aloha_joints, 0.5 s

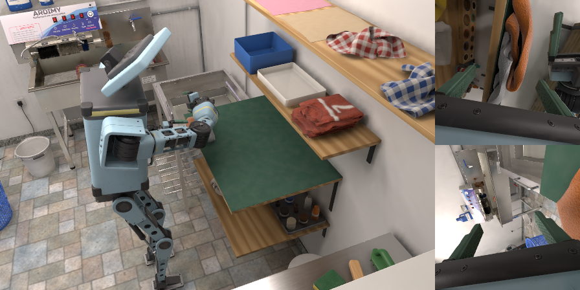R joints 79 -13 -91 59 -46 36 18, 360 323 1019, -29 89 -37, 12 -34 -93, 93. L joints -21 33 -35 133 -69 -48 170, 304 199 919, 98 0 -20, 20 1 98, 108. Torso joints 509. Base. Camera 67 -1358 2092, 20 75 -64, 95 -30 -5
[-0.362, 0.577, -0.615, 2.329, -1.207, -0.835, 2.966, 0.98, 1.384, -0.235, -1.590, 1.033, -0.810, 0.628, 0.319, 0.84, 0.509, 0.000, 0.000, 0.000]

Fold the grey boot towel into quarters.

[-0.362, 0.577, -0.616, 2.329, -1.206, -0.836, 2.966, 0.98, 1.566, -0.011, -1.744, 1.356, -0.866, 0.442, 0.598, 0.74, 0.509, 0.000, 0.000, 0.000]
